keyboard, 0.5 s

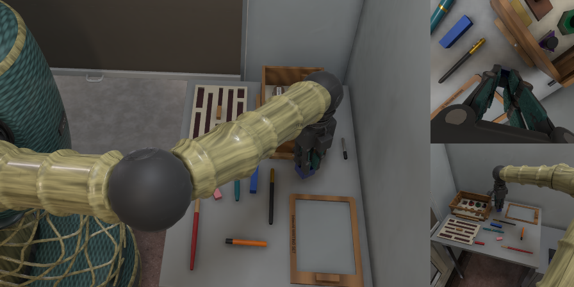R 204 1002 738, 0 100 0, 88 0 47, 16. Camera 1074, -1 78 62, 100 1 0

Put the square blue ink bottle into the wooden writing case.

> d8 r66 w68 e9 x16
